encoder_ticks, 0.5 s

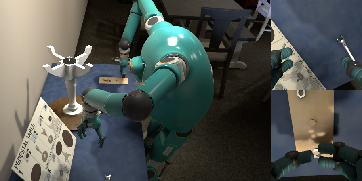R joints 73 104 -121 126 -126 32 -35, 205 -452 46, 1 0 -100, 1 -100 1, 5, tips 0 -13 129, 12 9 130, -12 9 131. L joints 87 87 -91 127 83 -66 23, 362 302 173, 1 0 -100, -80 60 0, 82, tips 0 50 145, 12 -49 147, -12 -49 147. Torso joints 461. Base. Camera 277 1202 1059, -8 -82 -56, -100 5 7
2878,3226,671,3483,616,2412,1644,5,0,-13,129,12,9,130,-12,9,131,3033,3043,1015,3495,2997,1301,2314,82,0,50,145,12,-49,147,-12,-49,147,461,0,0,2048

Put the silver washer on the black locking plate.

3037,3178,809,3512,863,2648,1588,0,0,-10,127,12,7,129,-12,7,129,3033,3042,1015,3495,2997,1301,2314,82,0,50,145,12,-49,147,-12,-49,147,461,0,0,2048
